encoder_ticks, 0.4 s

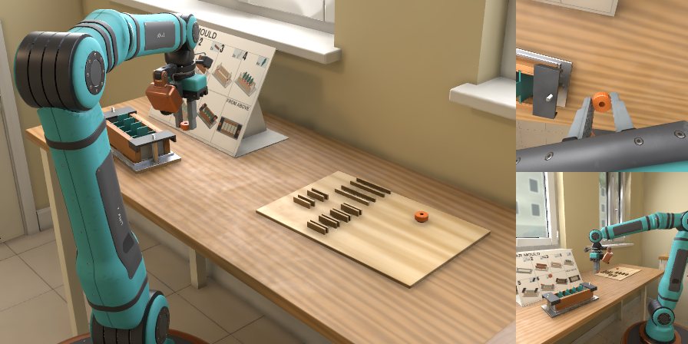R joints -49 -17 120 -1 77 -166, 338 314 918, 1 -1 -100, 57 -82 1, 27. Camera -245 -1209 1561, 41 80 -43, 88 -47 -3
1490,1859,3411,2039,2922,164,27

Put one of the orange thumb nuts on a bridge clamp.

1359,1904,3389,2044,2897,141,0
